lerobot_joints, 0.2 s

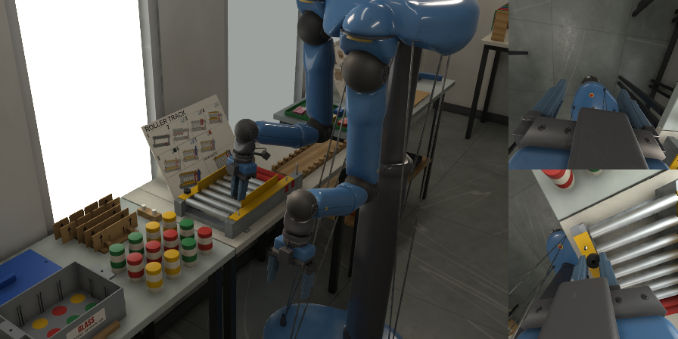R joints -24 -14 123 0 -102 -6, 346 -94 130, 12 6 -99, 51 -86 1, 23. L joints 40 -15 127 0 -103 0, 302 402 147, 13 11 -99, 64 -77 0, 94. Torso joints 777. Base. Camera 623 1502 1081, -18 -87 -47, -98 19 2
{"right_j1.pos": -24.4, "right_j2.pos": -13.7, "right_j3.pos": 123.3, "right_j4.pos": 0.3, "right_j5.pos": -101.6, "right_j6.pos": -6.4, "right_grip.pos": 25, "left_j1.pos": 40.0, "left_j2.pos": -14.7, "left_j3.pos": 127.0, "left_j4.pos": 0.1, "left_j5.pos": -102.6, "left_j6.pos": -0.5, "left_grip.pos": 100, "t1.pos": 777.2, "forward.pos": 0.0, "left.pos": 0.0, "turn_left.pos": 0.0}

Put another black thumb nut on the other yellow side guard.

{"right_j1.pos": -27.1, "right_j2.pos": -12.1, "right_j3.pos": 121.8, "right_j4.pos": 1.1, "right_j5.pos": -101.9, "right_j6.pos": -6.4, "right_grip.pos": 0, "left_j1.pos": 40.0, "left_j2.pos": -14.8, "left_j3.pos": 127.2, "left_j4.pos": 0.1, "left_j5.pos": -102.6, "left_j6.pos": -0.5, "left_grip.pos": 100, "t1.pos": 777.2, "forward.pos": -0.1, "left.pos": 0.1, "turn_left.pos": 0.0}
